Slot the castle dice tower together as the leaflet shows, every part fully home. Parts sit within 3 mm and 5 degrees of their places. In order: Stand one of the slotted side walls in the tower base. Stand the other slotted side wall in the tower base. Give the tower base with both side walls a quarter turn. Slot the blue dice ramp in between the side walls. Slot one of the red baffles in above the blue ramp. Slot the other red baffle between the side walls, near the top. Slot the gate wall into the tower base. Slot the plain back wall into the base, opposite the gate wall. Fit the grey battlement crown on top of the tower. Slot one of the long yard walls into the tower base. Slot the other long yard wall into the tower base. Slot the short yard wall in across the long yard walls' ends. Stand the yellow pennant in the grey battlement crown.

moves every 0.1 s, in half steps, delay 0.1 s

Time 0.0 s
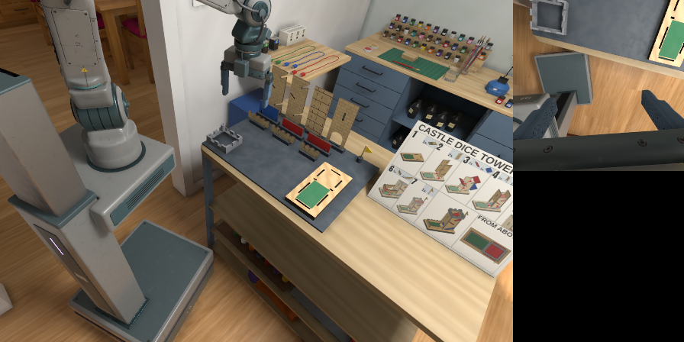C545 R504606427499600500591501458110e430521388

hold
B495500496
B484500487
B467501474
B453502462
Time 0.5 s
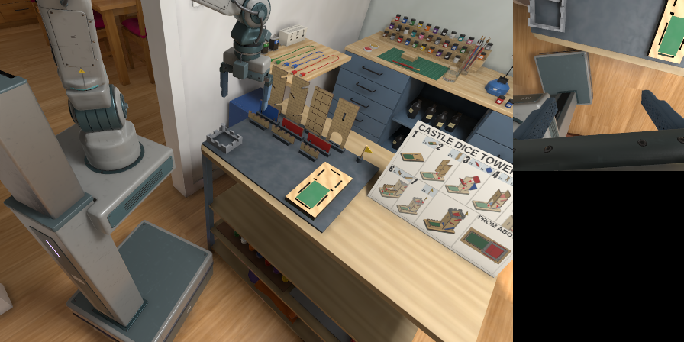C545 R503606422499600500590501457110e429521386

B443502455
R500500496 B441502455
R500500500 B443502457
B452502462
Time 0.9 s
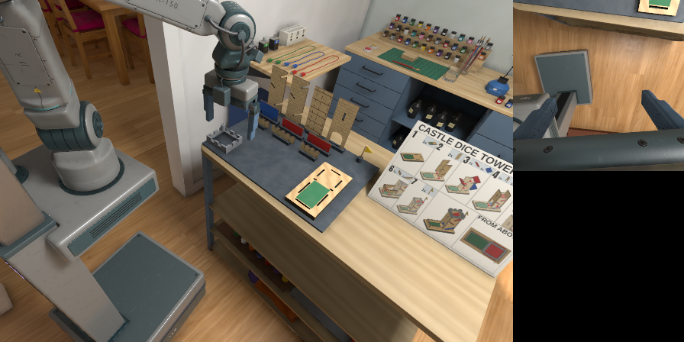C545 R495606389499600500584501446110e417521364

B465501473
B483500488
R503500508 B496500496
B501500494
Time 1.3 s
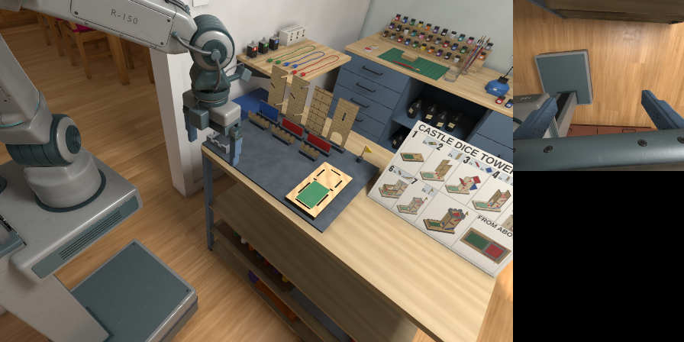C545 R488606371499600501580501440110e407521350

B501500485
R498500496 B500500475
B500500466
R500500500 B500500460
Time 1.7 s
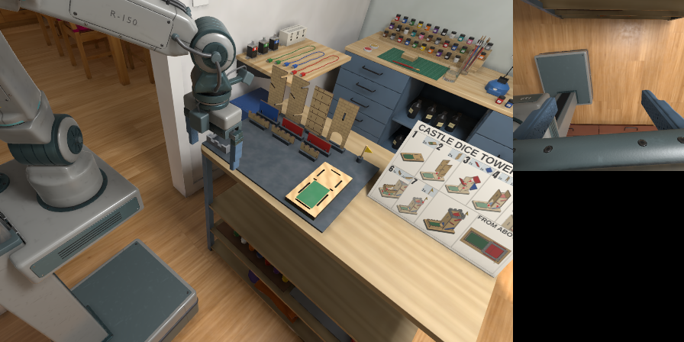C545 R488606368499600500578501437110e407521349

R500500498 B500500454
B500500447
B500500441
B500500435
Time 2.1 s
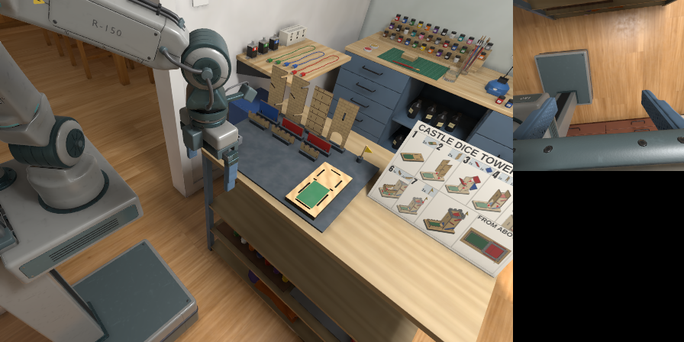C545 R487606354499600500568501427110e405521347

B500500430
B500500425
R500500498 B500500421
B500500417
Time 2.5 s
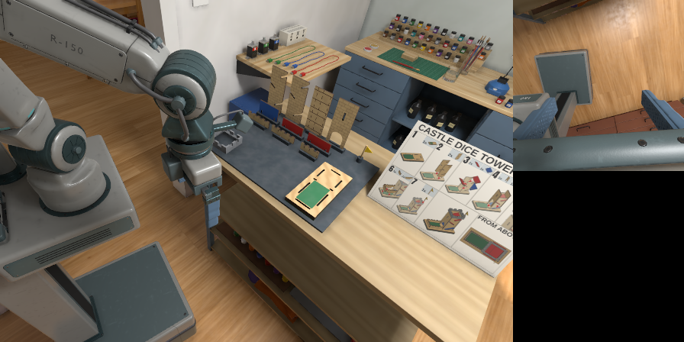C545 R483606334499600501552501415110e400521344

B500500414
B500500411
B500500410
B500500409
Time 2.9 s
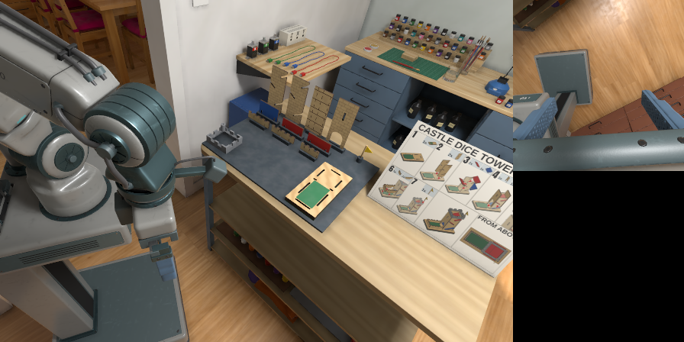C545 R472606311499600501530501405110e394521341

B500500409
B500500409
B500500411
B500500413
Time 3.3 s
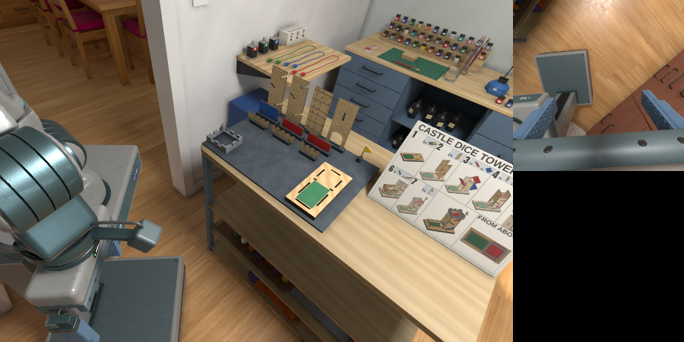C545 R455606291500600501505501400110e387521339

B500500415
B500500418
B500500422
B500500427
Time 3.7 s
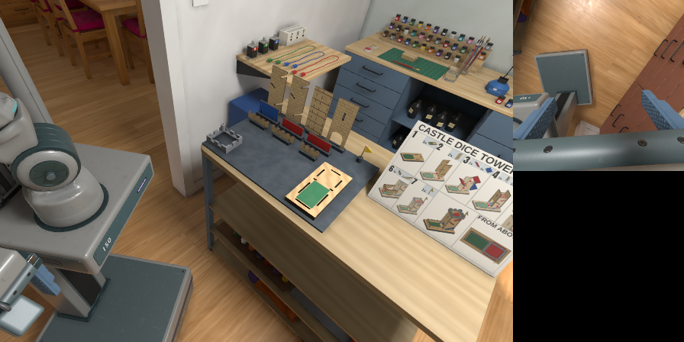C545 R435606277500600501482501402110e380521340

B500500432
B500500438
B500500444
B500500451
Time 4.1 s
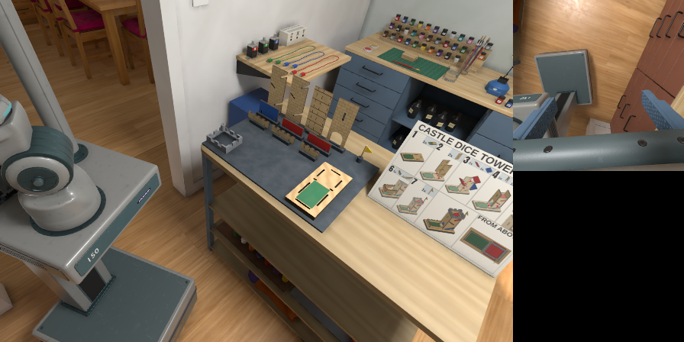C545 R417606270500600501464501407110e375521341

R502500502 B500500458
B500500465
B500500472
B500500480
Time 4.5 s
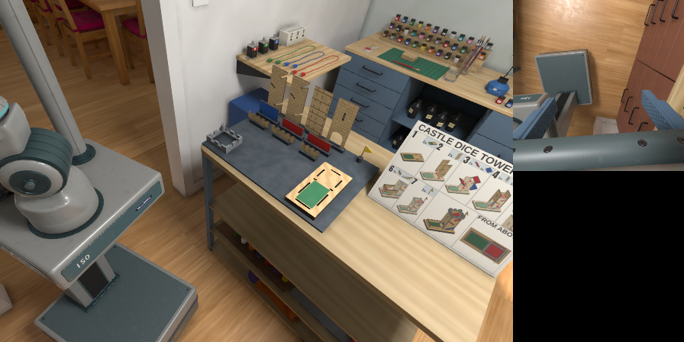C545 R406606267500600501453501412110e372521343

B500500488
R502500500
B502500504
B505500513
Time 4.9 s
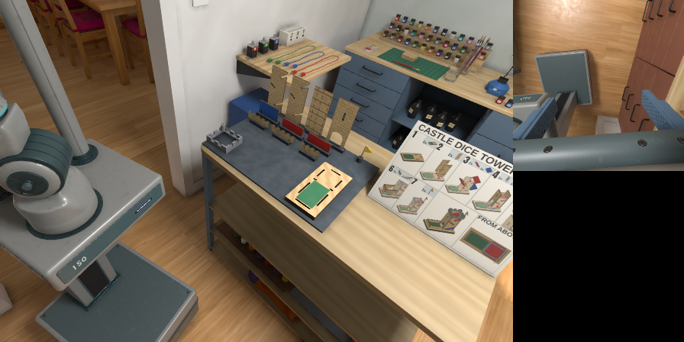C545 R403606266500600501451501413110e371521344

B509500523
B512500532
B516500540
R502500500 B519501548
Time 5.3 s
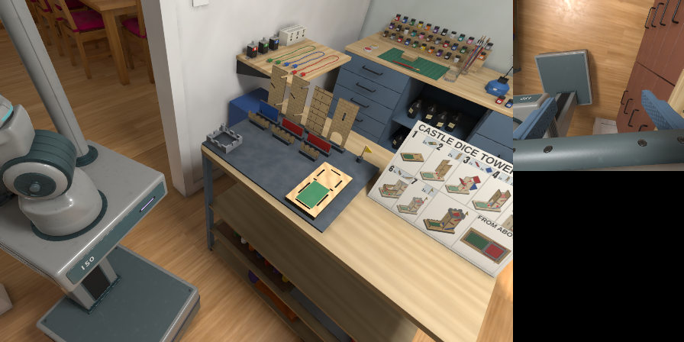C545 R413606266500600501456501410110e375521341

B522501555
B525501562
B528502567
B530502573
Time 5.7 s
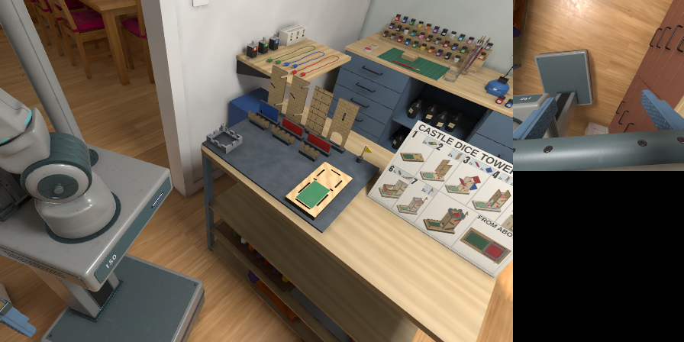C545 R437606267500600501471501404110e387521336

R502500502 B531502578
B533502581
B535503586
B536503589
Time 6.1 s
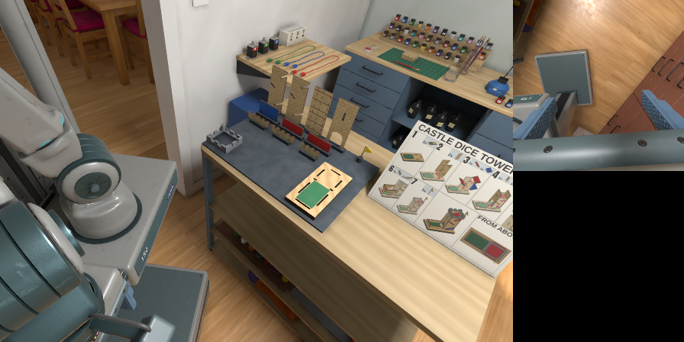C545 R470606276500600501492501400110e405521332

B536503589
B536503589
B536503589
B536503588
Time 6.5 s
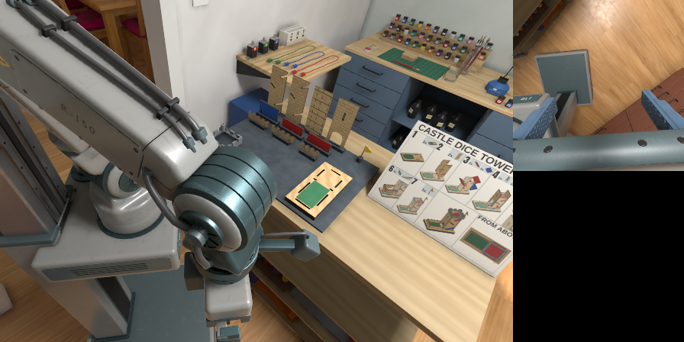C545 R504606294500600501518501402110e427521333

B535503585
B534503582
B532503578
B530503572
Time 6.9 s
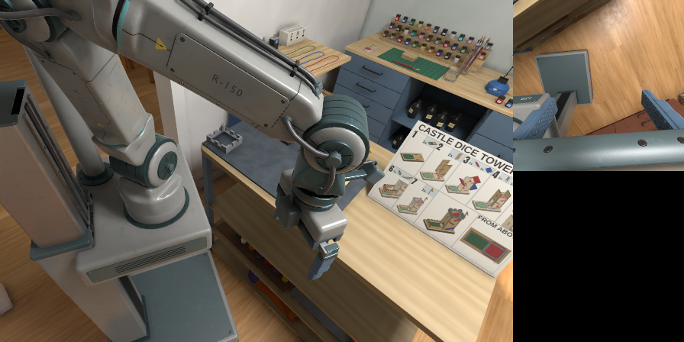C545 R531606319499600501541501409110e447521338

B528502566
B526502560
B523502554
B520502548
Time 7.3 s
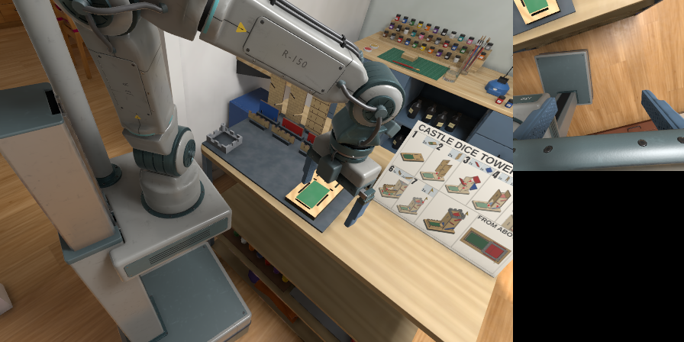C545 R548606343499600500557501418110e463521346

B516502539
R500498498 B513501531
B509501523
B506501515
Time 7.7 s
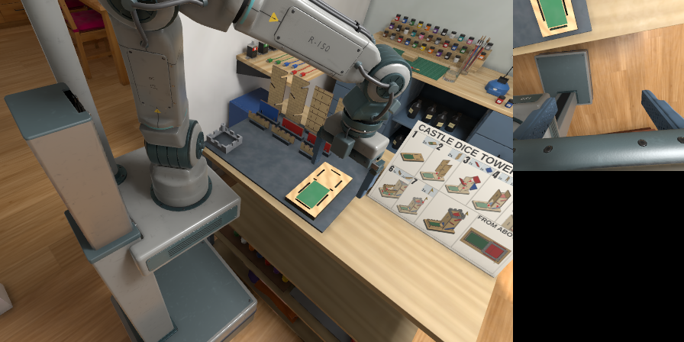C545 R555606357499600500566501425110e471521352

R498500498
hold
hold
hold
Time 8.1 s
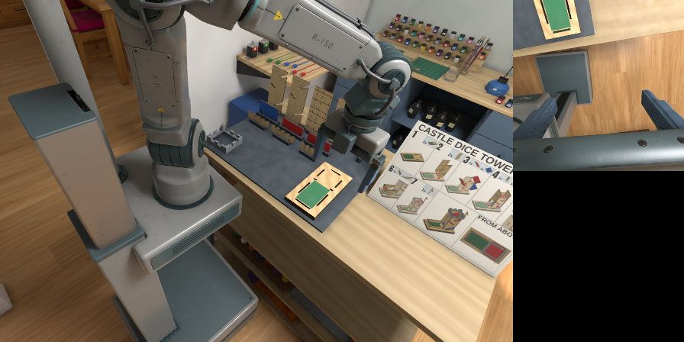C545 R556606359499600500567501426110e473521354

hold
R498502516500500500460 B500500500
R494504537500500500460
R491508563500502500460
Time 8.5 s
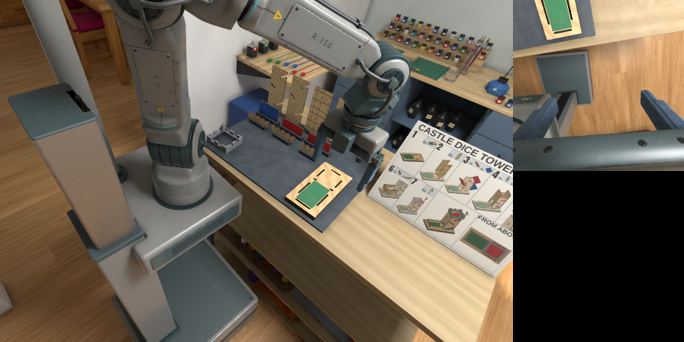C545 R556606361499600501567501426092e472521354

R491510583500506500460
R488512600500510500460
R487514610500514500488
R486516616500520500500
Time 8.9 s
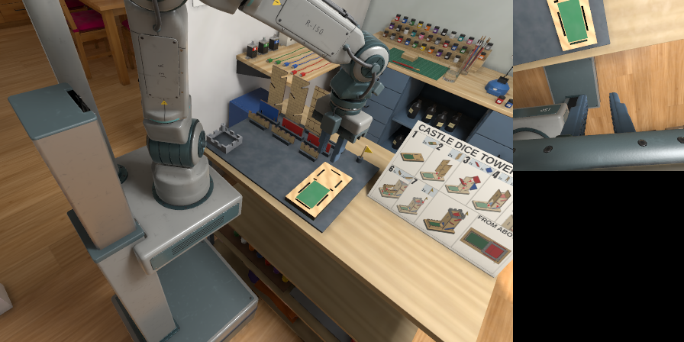C545 R553608379499600500563501423026e473518362

R488516616502524500500
R488516616502530500500
R488514616502536500500
R490514616500538500500
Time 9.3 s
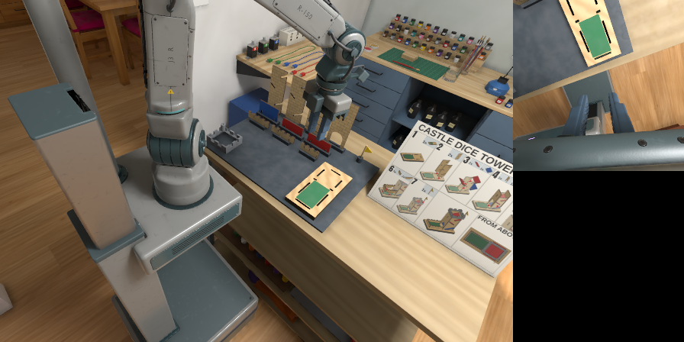C545 R551611402499600500548500412026e474516378

R490514616500538500500
R492516613502538500500e495510607
R490516614502540500500e491516608
R492516615502540500500
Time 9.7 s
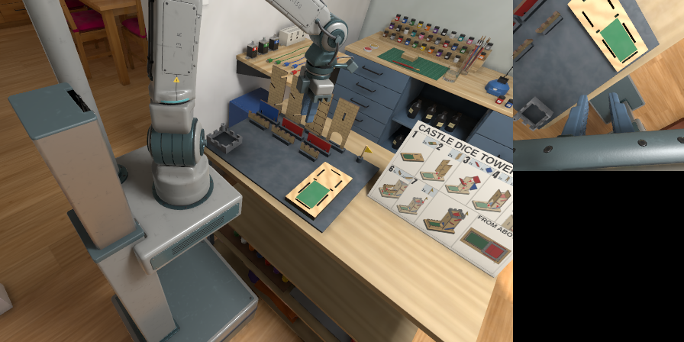C545 R549614425499600500522500402026e475517398

R492516615500538500500
R494514613502538500500
R492514615502538500500
R492514615502540500500
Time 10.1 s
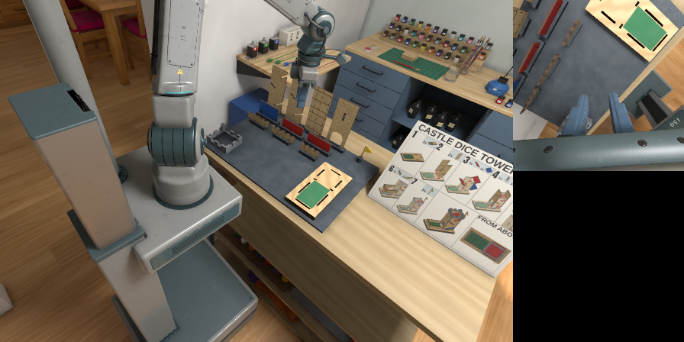C545 R547617449499600500494500400026e473522419

R492516615500540500500
R492516613500538500500e489550586
R492514613502538500500e488554582
R492514615502538500500
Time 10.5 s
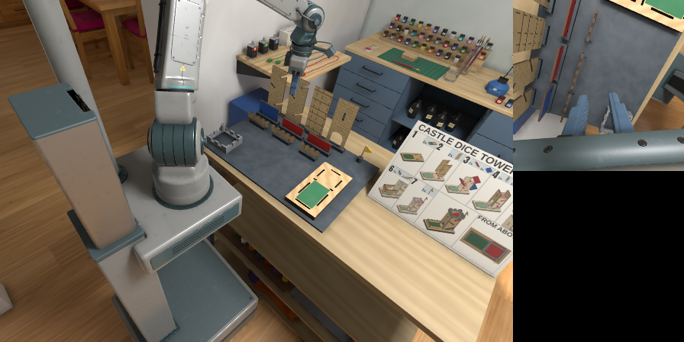C545 R546620473500600500467500406026e471531437

R492514615502538500500
R492514615502536500500
R492514615502532500500
R492514613500526500500
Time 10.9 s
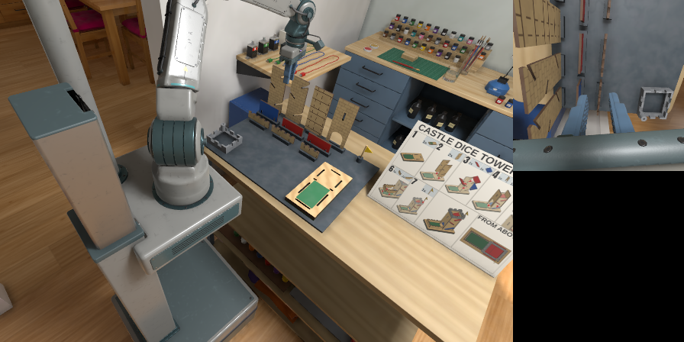C545 R544623496500600500444500417026e470543452

R492514613500522500500
R492514613502516500500
R491514611502510500500
R492514599
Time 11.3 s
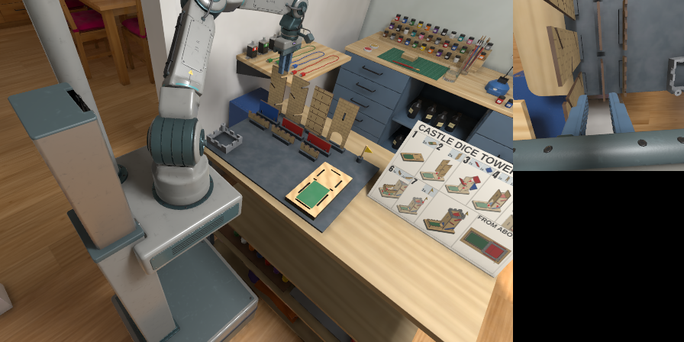C545 R542626520500600500433500426026e474556463

R493514583
R496512557502500500500
R498510536
R500504518
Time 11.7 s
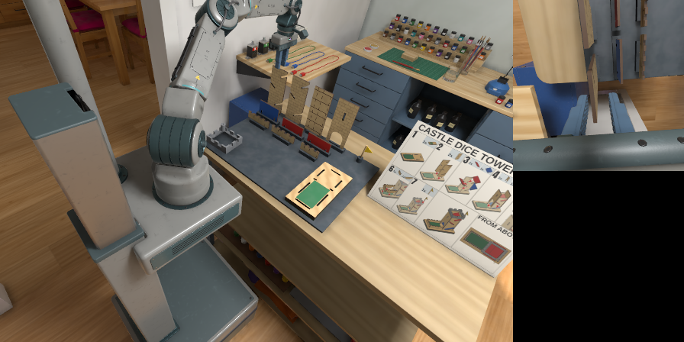C545 R540628535500600500432500427026e482568469

hold
hold
hold
R500500500
R500502500
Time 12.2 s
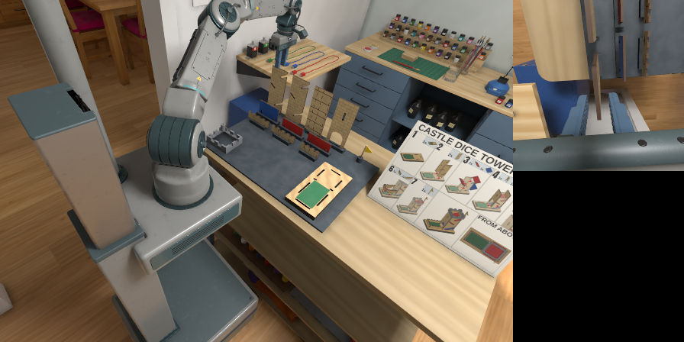C545 R540629536500600500432500427026e484570469

R502510500
R504520500
R504528502e495516507
R502530500
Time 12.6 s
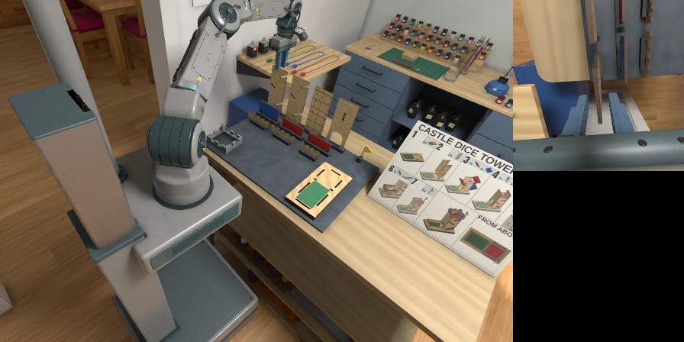C545 R541631537500600500432500427026e484571470

R500528500
R502522500
R502514500
R502508498500500500474
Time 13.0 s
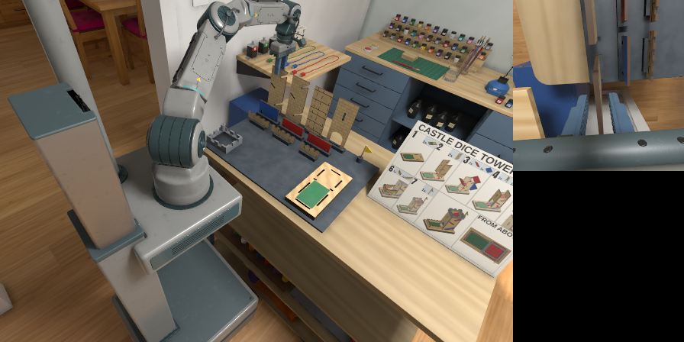C545 R541637537500600500432500427026e483573471

R500502498
hold
hold
R500496500
R500482500
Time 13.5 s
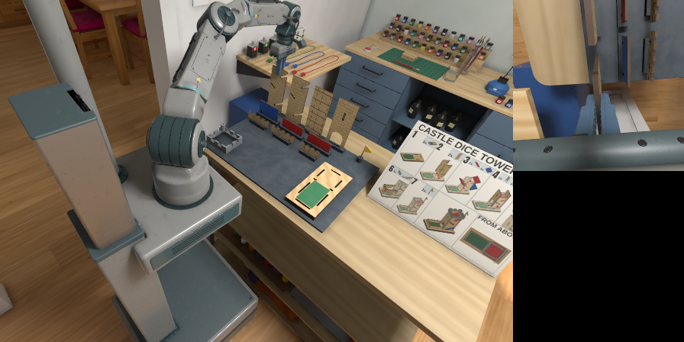C545 R541637537500600500432500427005e483574471

R500462498
R499440490
R500426478
R501422454500496500500
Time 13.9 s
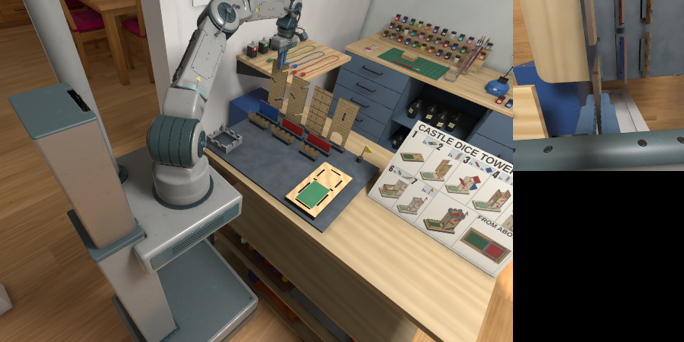C545 R541629536500600500432500427005e483571470

R507426429500492500500
R517438408500482500500e468426459
R527452397500472500500e477432456
R537470392498460500500e489438453
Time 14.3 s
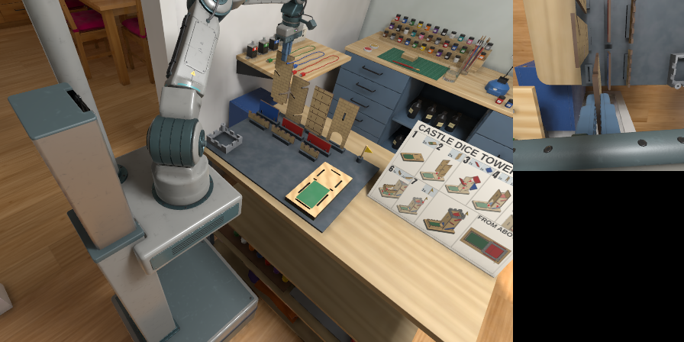C545 R543615520500600501439501421005e478557463

R543482391498452500500e503442451
R547492393498446500500e513448452
R552498396498444500500e519456454
R554504398500442500500e525462455
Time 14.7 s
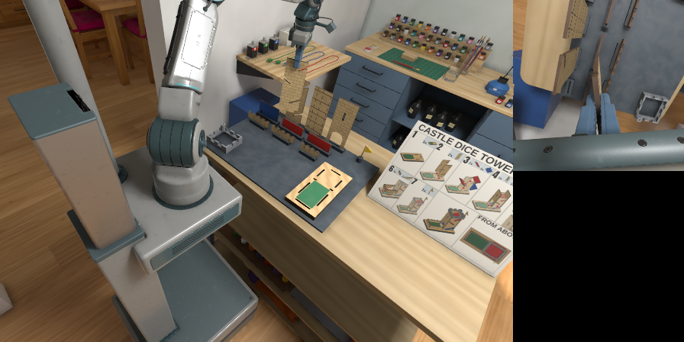C545 R552612499500600500469500405005e478545453

R554510398500442500500
R554514398500442500500
R556516400498442500500
R558518401498442500500
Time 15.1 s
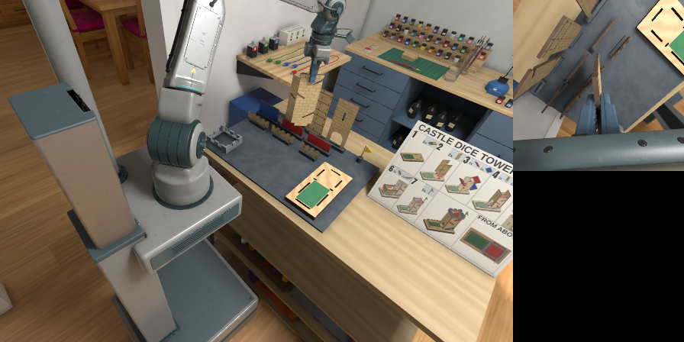C545 R563614478499600501509501400005e484538444

R558520401500442500500
R556522402500444500500e543490465
R556522402500444498500e543494469
R556526402500448498500e545500469
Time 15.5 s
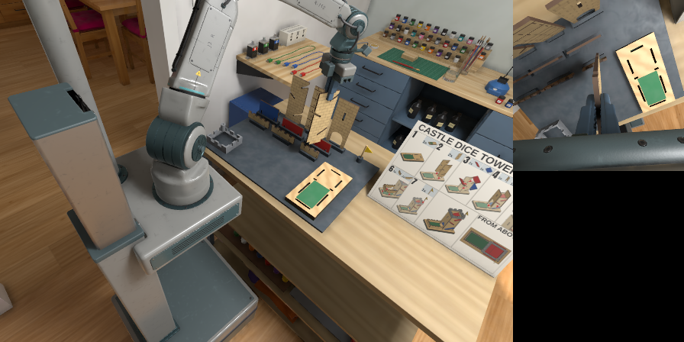C545 R574619458499600500547501412005e493535436

R556528400500454500500e549502467
R554528396500466500500e551506471
R552528400500476500500
R543528411500486500500
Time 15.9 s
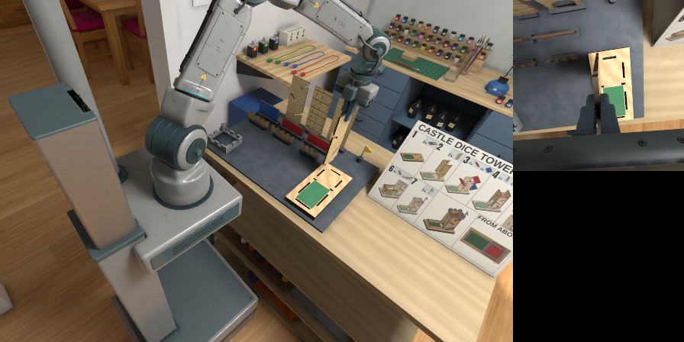C545 R586624437499600501571501429005e503535429

R534524424
R523520447
R513518467
R507512485
